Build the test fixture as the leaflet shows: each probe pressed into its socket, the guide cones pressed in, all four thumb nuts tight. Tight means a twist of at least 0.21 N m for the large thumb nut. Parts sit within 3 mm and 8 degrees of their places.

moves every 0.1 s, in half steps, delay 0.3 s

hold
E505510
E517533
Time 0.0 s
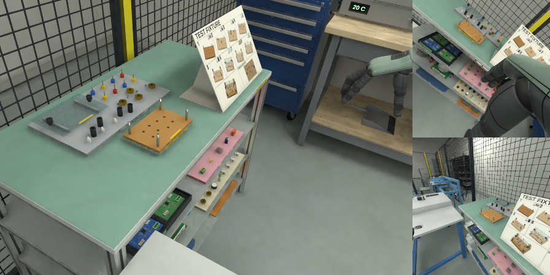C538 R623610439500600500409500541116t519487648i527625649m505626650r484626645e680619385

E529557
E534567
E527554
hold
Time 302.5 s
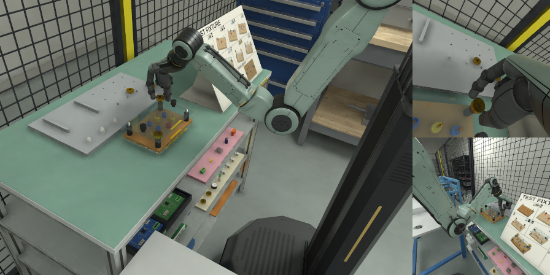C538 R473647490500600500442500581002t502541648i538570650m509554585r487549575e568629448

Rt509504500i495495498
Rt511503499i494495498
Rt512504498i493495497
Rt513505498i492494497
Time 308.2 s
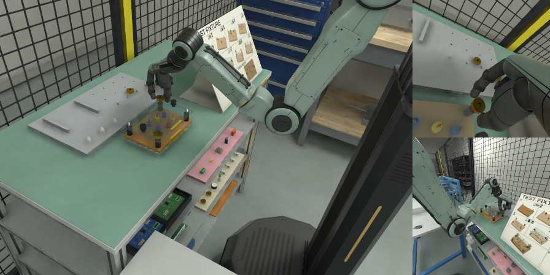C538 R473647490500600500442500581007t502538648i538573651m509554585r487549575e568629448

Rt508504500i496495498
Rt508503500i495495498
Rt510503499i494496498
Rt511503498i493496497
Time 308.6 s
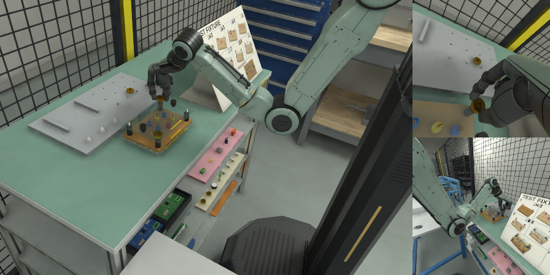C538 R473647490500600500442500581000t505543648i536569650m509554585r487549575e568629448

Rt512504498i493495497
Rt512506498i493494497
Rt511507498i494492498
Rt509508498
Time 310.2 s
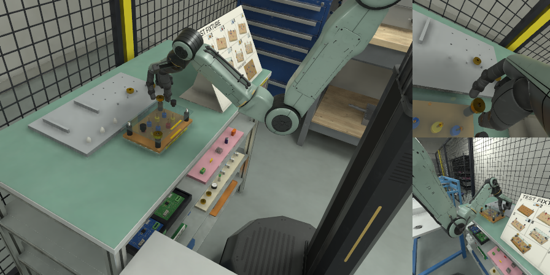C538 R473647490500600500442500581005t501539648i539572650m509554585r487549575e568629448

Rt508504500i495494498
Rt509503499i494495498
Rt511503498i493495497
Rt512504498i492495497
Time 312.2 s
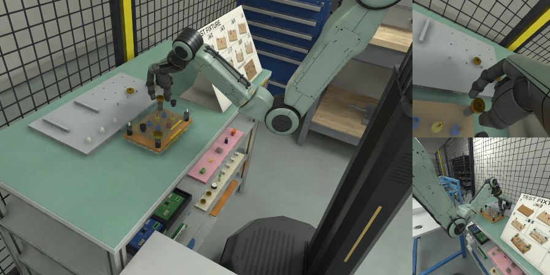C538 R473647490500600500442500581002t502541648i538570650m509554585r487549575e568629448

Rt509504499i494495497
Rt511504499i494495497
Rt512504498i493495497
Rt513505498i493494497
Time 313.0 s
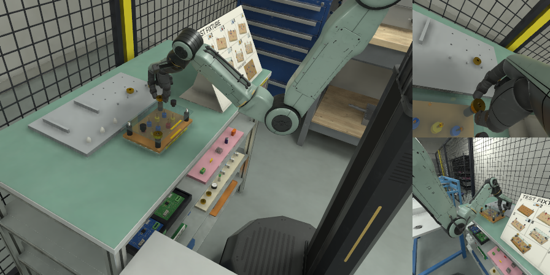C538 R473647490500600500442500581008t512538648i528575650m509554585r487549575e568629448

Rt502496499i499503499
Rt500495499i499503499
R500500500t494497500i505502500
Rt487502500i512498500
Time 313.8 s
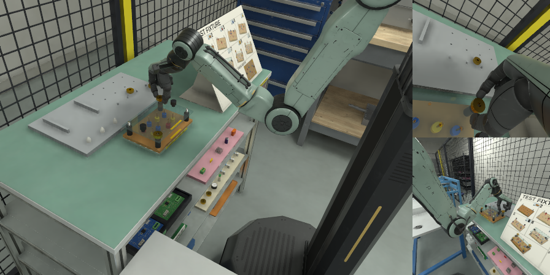C538 R473647490500600500442500581016t515532648i527580650m509554585r487549575e568629448

Rt508510499i494490498
Rt509506500i495493499
Rt508505500i495494498
Rt509504500i495495498
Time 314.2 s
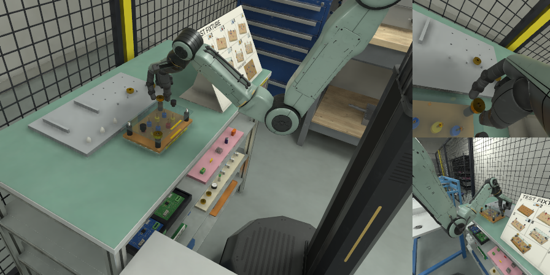C538 R473647490500600500442500581000t502542648i538570650m509554585r487549575e568629448

Rt510504499i494495497
Rt512504498i493495497
Rt513504498i493495497
Rt513506498i492494497
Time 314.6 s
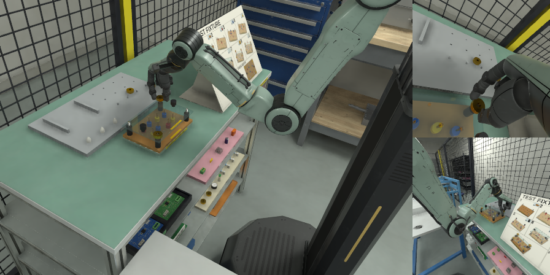C538 R473647490500600500442500581001t505542648i535570651m509554585r487549575e568629448

Rt512507498i493492498
Rt510508498
Rt505500500i497500500
Rt503497499i499502499
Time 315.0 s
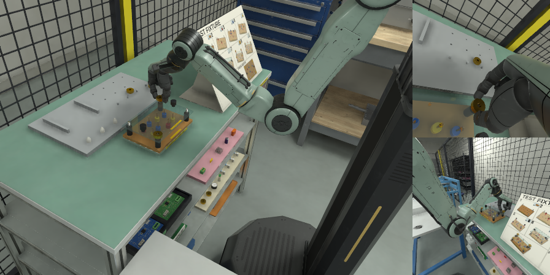C538 R472647490500600500442500581009t513537648i526576650m509554585r487549575e568629448

Rt501496499i499504499
Rt497497500i503503500
Rt489500500i509500500
R500500500t483505500i515495500
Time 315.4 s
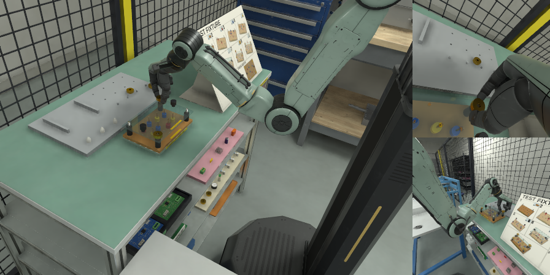C538 R473647490500600500442500581013t521534648i520578651m509554585r487549575e568629448

Rt484509500i515491500
Rt491509500i509491500
Rt500509500i501491499
Rt506509499i495491498
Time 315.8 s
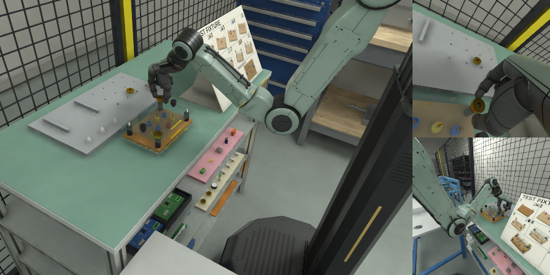C538 R473647490500600500442500581014t510533648i530579650m509554585r487549575e568629448

Rt508509499i494491498
Rt508505500i495494498
Rt508504500i495494498
Rt509504499i494495497
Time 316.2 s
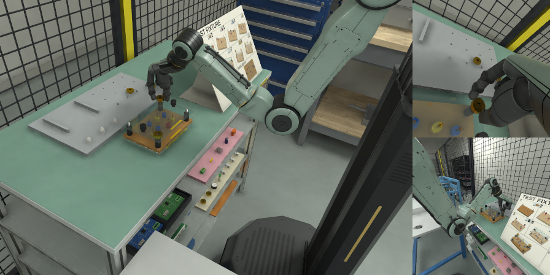C538 R473647490500600500442500581000t503543648i537569650m509554585r487549575e568629448

Rt511503498i493495497
Rt513504498i493495497
Rt513505498i492494497
Rt512507498i493493497
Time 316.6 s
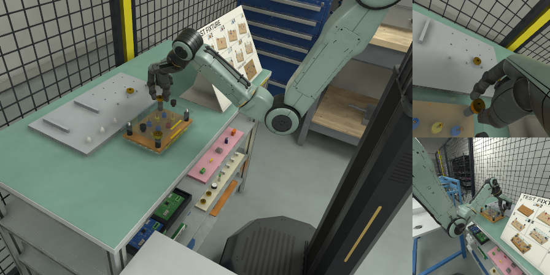C538 R472647490500600500442500581002t505541648i534571651m509554585r487549575e568629448

Rt511508498i495492498
hold
Rt504498500i498501500
Rt502495500i499504500
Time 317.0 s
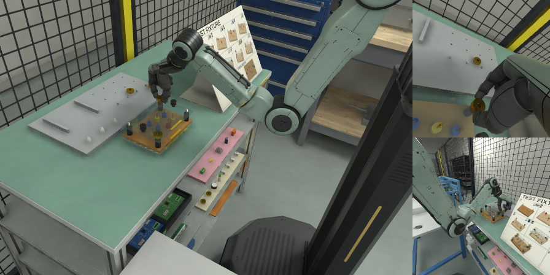C538 R473647490500600500442500581010t515536648i524576650m509554585r487549575e568629448

Rt499496499
Rt492498500i506501500
Rt485503500i513497500
Rt483508500i517492499
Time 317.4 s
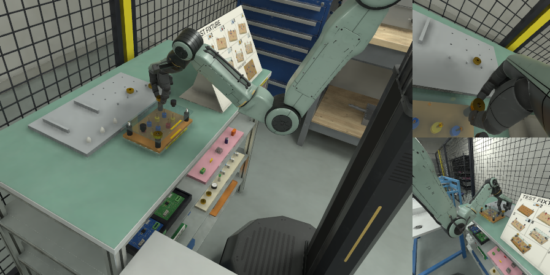C538 R473647490500600500442500581014t521534648i521578651m509554585r487549575e568629448

Rt488510499i512491499
Rt497509500i504492499
Rt504509500i497491499
Rt508509499i494491498
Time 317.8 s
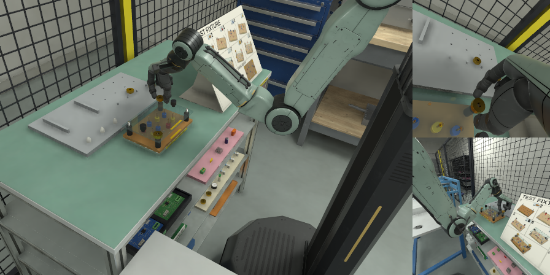C538 R473647490500600500442500581012t507534648i534577651m509554585r487549575e568629448

Rt508505500
Rt508505499i495494498
Rt509504499i495495498
Rt510504499i493495498
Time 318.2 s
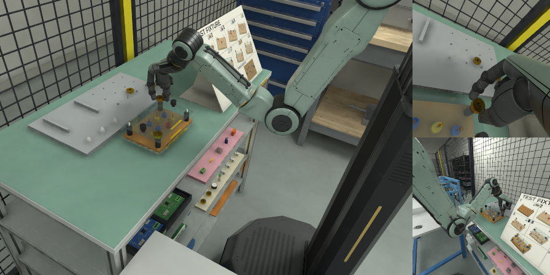C538 R473647490500600500442500581000t504543648i537569650m509554585r487549575e568629448

Rt512504498i493495497
Rt513505498i492495497
Rt512507498i492493497
Rt511508498i493492498
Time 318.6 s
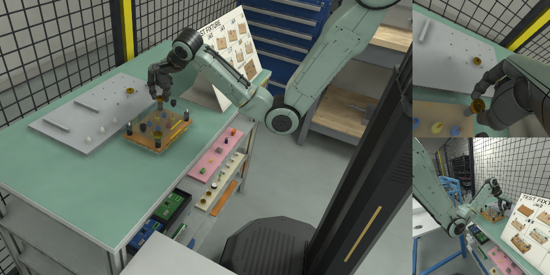C538 R472647490500600500442500581005t507539648i532572651m509554585r487549575e568629448

Rt509509498
Rt503500499i498500499
Rt501496499i499503499
Rt500496499i500504499
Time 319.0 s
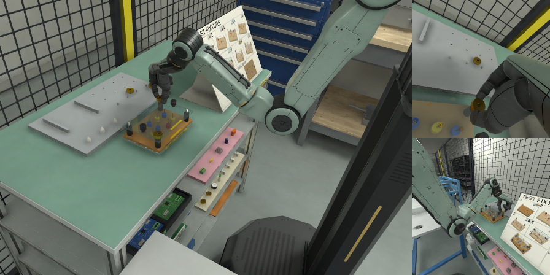C538 R473647490500600500442500581011t520536649i521577651m509554585r487549575e568629448

Rt495497500i504502500
R500500500t488501500i511499500
Rt483506500i516494500
Rt484509500i514491500
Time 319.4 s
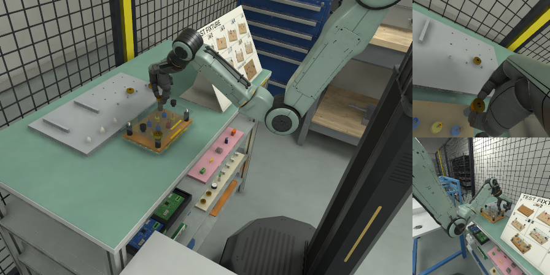C538 R473647490500600500442500581016t521532648i521580650m509554585r487549575e568629448

Rt493509500i507491500
Rt501509500i499491499
Rt507510499i494491498
Rt508506500
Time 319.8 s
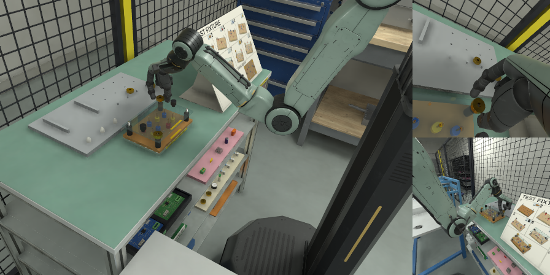C538 R473647490500600500442500581007t502538648i538573650m509554585r487549575e568629448

Rt508504500
Ri496495498
Rt509504499i494496498
Rt511503498i493496497
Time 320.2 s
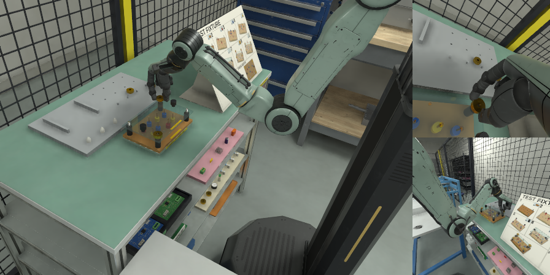C538 R473647490500600500442500581000t505543648i536569650m509554585r487549575e568629448

Rt512504498i492496497
Rt512505498i493494498
Rt511507498i493493498
Rt510508498
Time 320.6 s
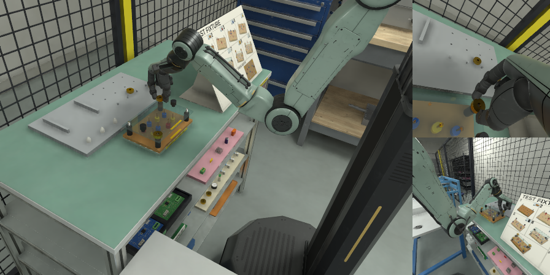C538 R473647490500600500442500581004t508540648i532572650m509554585r487549575e568629448

Rt506500500i497500500
Rt503498500i498502500
Rt502496499i499504499
Rt498496499i501503499
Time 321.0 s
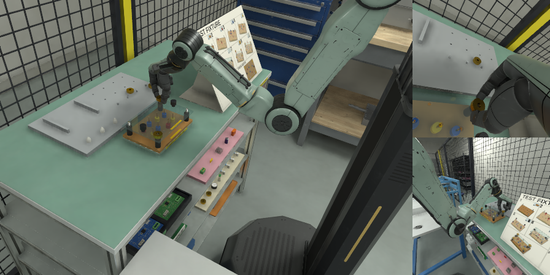C538 R473648490500600500442500581011t519536649i521576651m509554585r487549575e568629448

Rt491499500i508501500
Rt484504500i514496500
Rt483509500i516492500
Rt489509500i510491500
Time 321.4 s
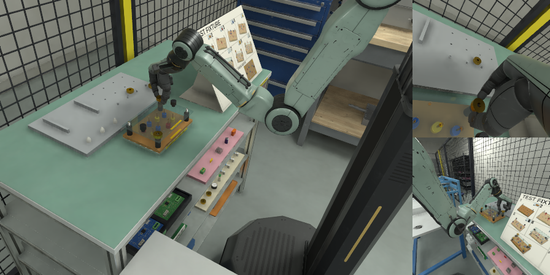C538 R473647490500600500442500581016t520532648i521580650m509554585r487549575e568629448

Rt498509499i502492499
Rt506509499i496491498
Rt508509499i494491498
Rt508505500i495494498
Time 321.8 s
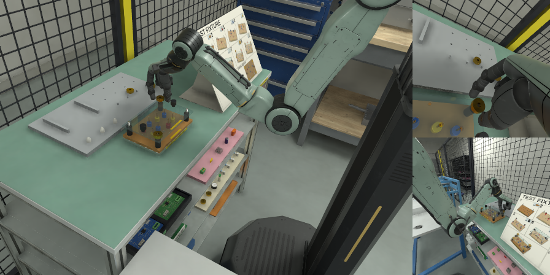C538 R473647490500600500442500581004t501540648i539572650m509554585r487549575e568629448

Rt508504500
Rt509504500i495495498
Rt511503499i494495498
Rt512503498i492496497
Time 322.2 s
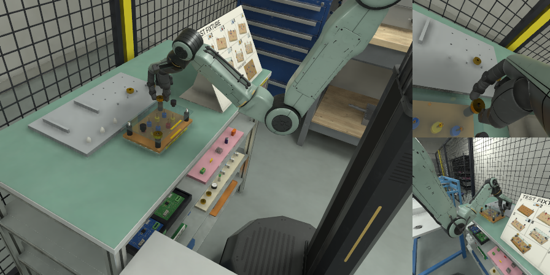C538 R473647490500600500442500581000t504543648i535569650m509554585r487549575e568629448

Rt513504498i492495497
Rt513506498i493493497
Rt511508498i494492498
Rt509509498i497491498
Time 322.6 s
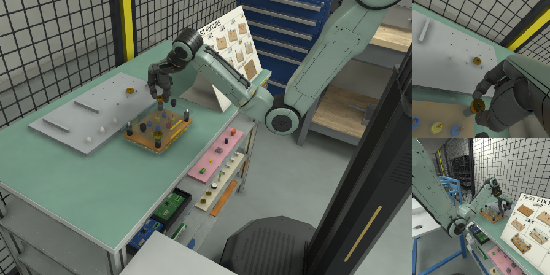C538 R472648490500600500442500581007t510538648i529574650m509554585r487549575e568629448

Rt504499500i498501500
Rt502496500i499503500
Rt500496499i500504499
Rt494498499i505502499
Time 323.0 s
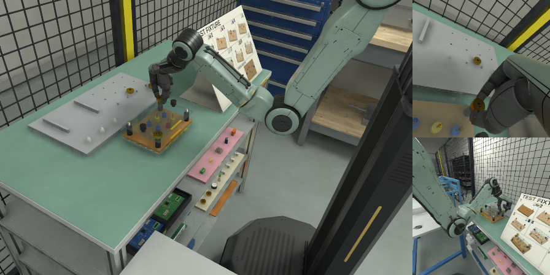C538 R473647490500600500442500581011t520535648i521577651m509554585r487549575e568629448

Rt487502500i512498500
Rt483507500i516493500
Rt485509500i513491500
Rt494509500i505492500
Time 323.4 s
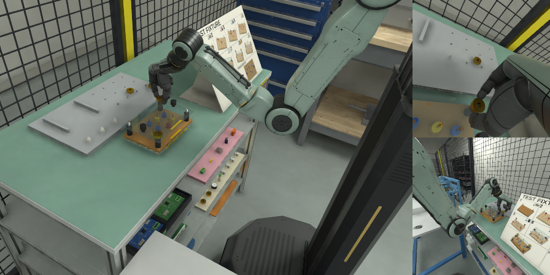C538 R473648490500600500442500581016t517532648i524580650m509554585r487549575e568629448

Rt503509500i498491499
Rt508509499i494490498
Rt509506500i495493498
Rt508505500i495494498
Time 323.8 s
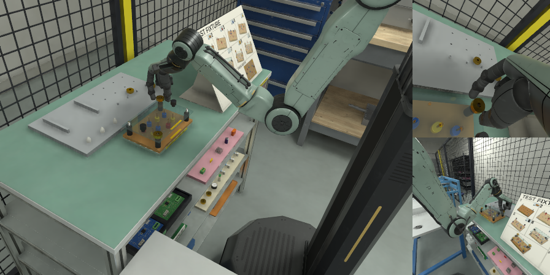C538 R473648490500600500442500581002t502541648i538570650m509554585r487549575e568629448

Rt509504499
Rt510504499i494495498
Rt512504498i493495497
Rt513504498i492495497
Rt513506498i492494497
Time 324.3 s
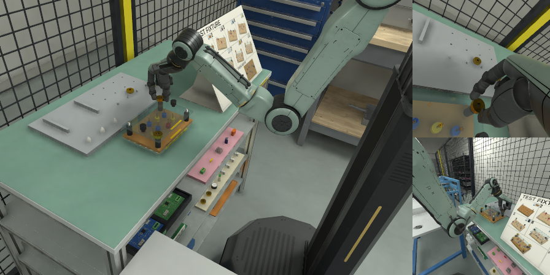C538 R473647490500600500442500581001t505542648i535570651m509554585r487549575e568629448

R502500500t512507498i493492497
Rt510509498
Rt505500500i498500500
Rt502497500i499502500
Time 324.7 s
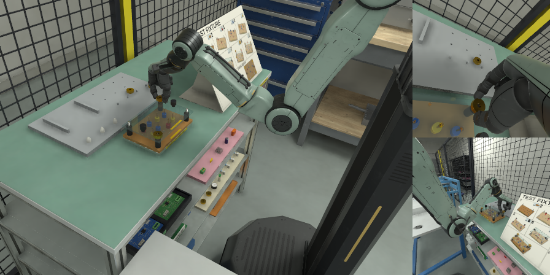C538 R472648490500600500442500581009t514536648i526575651m509554585r487549575e568629448

Rt501496500i499504500
Rt497497499i502502499
Rt490500499i509500499
Rt483505500i515495500
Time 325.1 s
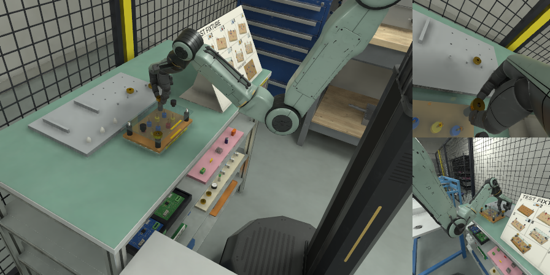C538 R473648490500600500442500581013t521534649i521578651m509554585r487549575e568629448

Rt483509500i515492500
Rt491509500i509491500
Rt500509499i501491499
Rt506509499i495491498
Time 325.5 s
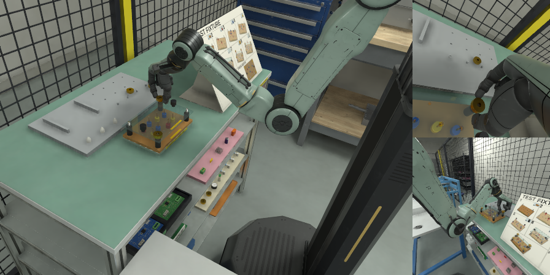C538 R473648490500600500442500581014t511533648i530579650m509554585r487549575e568629448

Rt508509499i494491498
R500500500t508505500i495493498
Rt508504500i495494498
Rt509504499i494495497
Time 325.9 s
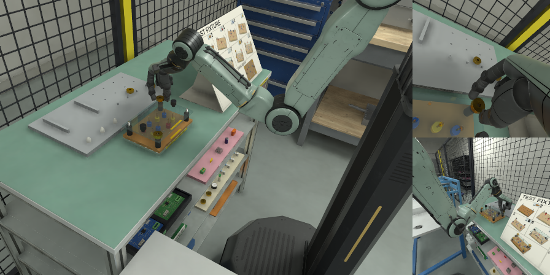C538 R473648490500600500442500581000t503543648i538569650m509554585r487549575e568629448

Rt511503499i493495497
Rt513504498i493495497
Rt513505498i492494497
Rt513507498i493492498
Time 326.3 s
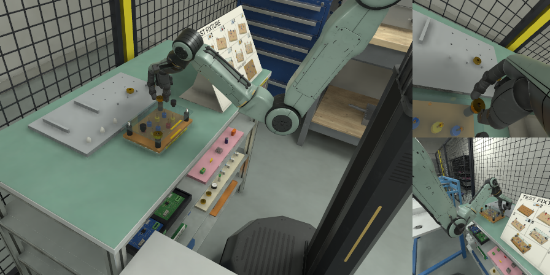C538 R473648490500600500442500581003t506541648i533572650m509554585r487549575e568629448

Rt510508498i494491498
Rt508509498
Rt503498499i499501499
Rt501495499i500504499
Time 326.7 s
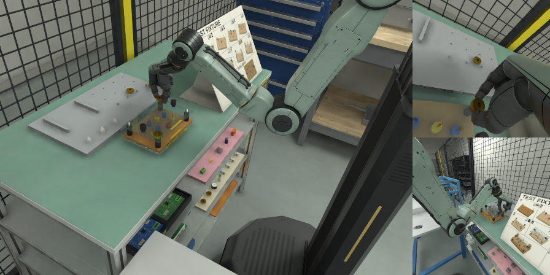C538 R473648490500600500442500581010t518536648i523576651m509554585r487549575e568629448

Rt499495500
Rt492498500i506501500
Rt485503500i513497500
Rt483508500i517493500
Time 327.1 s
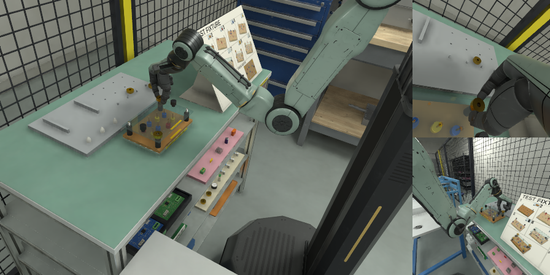C538 R473648490500600500442500581015t521533648i521579650m509554585r487549575e568629448

Rt488510500i512491500
Rt497509500i504491500
Rt504509500i496491499
Rt508509499i494491498
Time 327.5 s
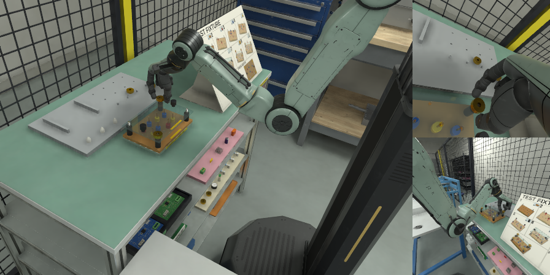C538 R473648490500600500442500581010t504536648i537575650m509554585r487549575e568629448

Rt508505500i495494498
Ri496495498
Rt508503499i495495498
Rt510503499i494496498
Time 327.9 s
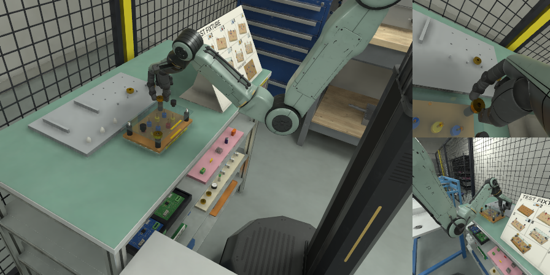C538 R473648490500600500442500581000t504544648i536569650m509554585r487549575e568629448

Rt511503498i493496497
Rt512504498i493495497
Rt512506497i493494497
Rt511507498i494492498
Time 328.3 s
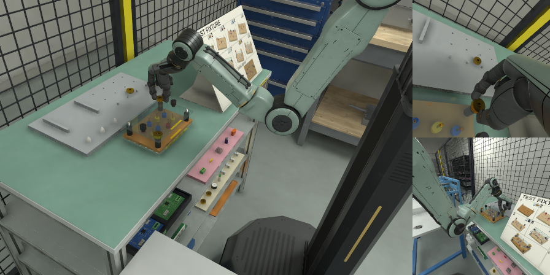C538 R473648490500600500442500581004t508540648i532572651m509554585r487549575e568629448

Rt509508498i496491498
Rt504499500i497500500
Rt502496500i498503500
Rt501495500i499504500
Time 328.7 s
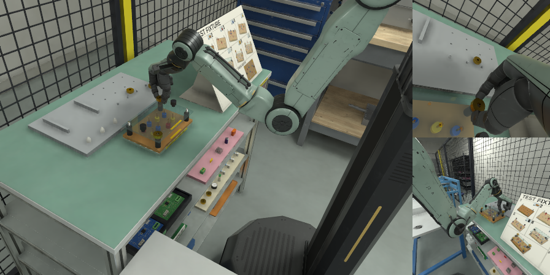C538 R473648490500600500442500581010t518536648i523576651m509554585r487549575e568629448

Rt496497500i504502500
Rt488501500i511499500
Rt483506499i516494499
Rt484509499i514492499
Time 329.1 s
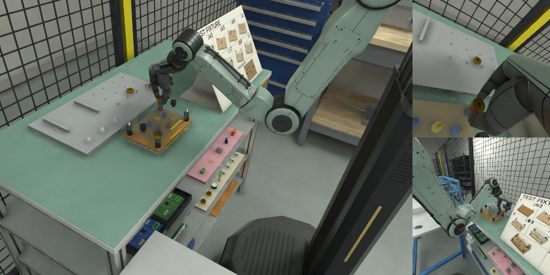C538 R473648490500600500442500581016t521532648i520580651m509554585r487549575e568629448

Rt493509500i507492499
Rt501509500i499491499
Rt507510500i494490499
Rt509506500
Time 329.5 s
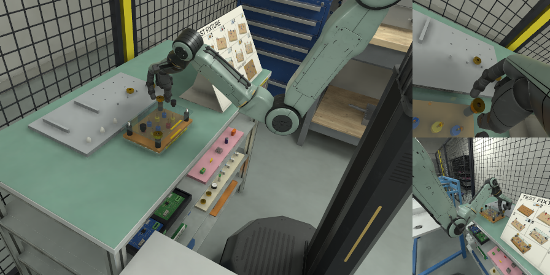C538 R473648490500600500442500581009t504536648i537575650m509554585r487549575e568629448

Ri495494498
Rt508504499i495494497
Rt509504499i494495497
Rt511504498i493495497
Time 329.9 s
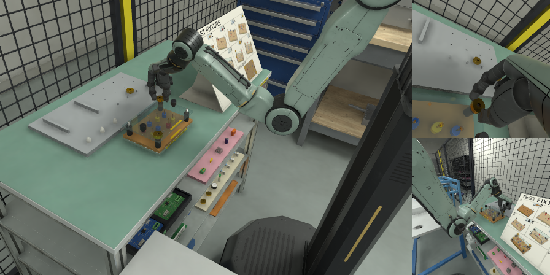C538 R473647490500600500442500581000t505543648i536569651m509554585r487549575e568629448

Rt513504498i493495497
Rt513505498i493494497
Rt512507498i493492497
Rt510508498
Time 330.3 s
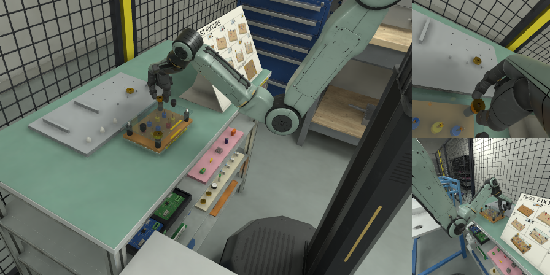C538 R473648490500600500442500581006t509539648i530574651m509554585r487549575e568629448

Rt505500500i496500500
Rt503498500i498502500
Rt502496500i499504500
Rt499496500i502503500
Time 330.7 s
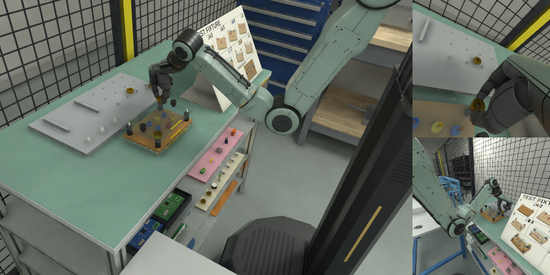C538 R473648490500600500442500581011t519535648i521577650m509554585r487549575e568629448

Rt491499500i508500500
Rt484504500i514496500
Rt483509500i516492500
Rt489509499i510491499
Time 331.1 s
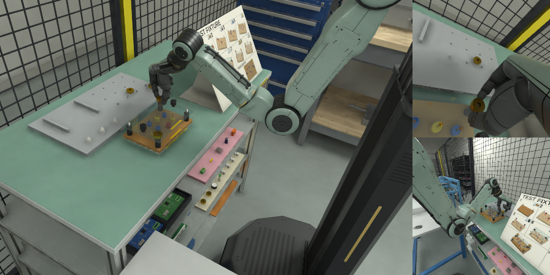C538 R473648490500600500442500581017t520531648i522581650m509554585r487549575e568629448

R500502500t498509499i502491499
Rt505509499i496491498
R500500500t508509499i494491498
Rt508505500i495493498
